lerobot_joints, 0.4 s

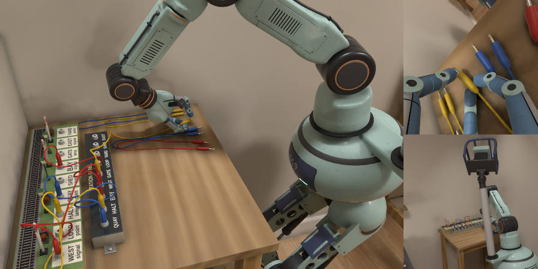R joints 15 40 92 -20 78 -22, 331 -196 18, -67 -21 -71, 68 21 -70, 23, tips 0 -30 147, 11 6 147, -13 7 146. Torso joints 193. Base. Camera 557 744 612, -24 -80 -55, -96 29 0
{"j1.pos": 15.0, "j2.pos": 40.4, "j3.pos": 91.5, "j4.pos": -20.3, "j5.pos": 77.8, "j6.pos": -21.5, "grip.pos": 16, "thumb_x.pos": 0.0, "thumb_y.pos": -30.3, "thumb_z.pos": 146.9, "index_x.pos": 11.4, "index_y.pos": 6.3, "index_z.pos": 146.6, "middle_x.pos": -13.4, "middle_y.pos": 7.2, "middle_z.pos": 146.4, "t1.pos": 193.4, "forward.pos": 0.0, "left.pos": 0.0, "turn_left.pos": 0.0}

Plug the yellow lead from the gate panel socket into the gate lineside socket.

{"j1.pos": 16.1, "j2.pos": 37.1, "j3.pos": 95.4, "j4.pos": -19.0, "j5.pos": 72.3, "j6.pos": -22.7, "grip.pos": 12, "thumb_x.pos": 0.0, "thumb_y.pos": -22.8, "thumb_z.pos": 146.5, "index_x.pos": 11.0, "index_y.pos": 5.8, "index_z.pos": 146.2, "middle_x.pos": -13.1, "middle_y.pos": 8.3, "middle_z.pos": 146.6, "t1.pos": 193.4, "forward.pos": -0.1, "left.pos": 0.0, "turn_left.pos": 0.0}
